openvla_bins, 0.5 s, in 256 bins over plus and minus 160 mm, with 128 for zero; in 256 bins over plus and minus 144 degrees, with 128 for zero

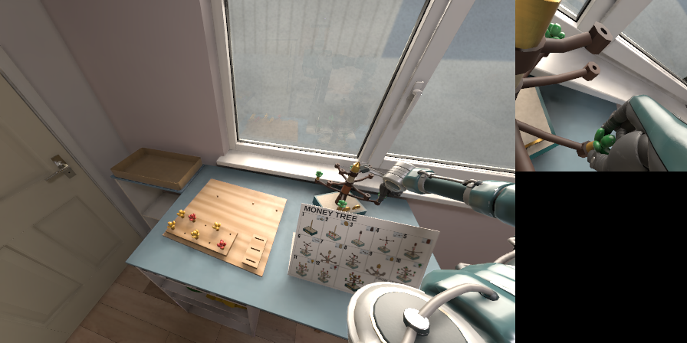R 516 110 716, 8 78 62, 66 -50 55, 4, tips 16 34 124, 15 61 125, 6 45 63, -11 43 56, -22 42 51. Base. Head -30 40. Camera 1617, 0 -77 -64

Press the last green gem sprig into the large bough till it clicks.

128 128 128 128 128 128 39 128 119 127 128 136 127 128 127 132 128 128 130 129 127 131 128 128 128 128 128
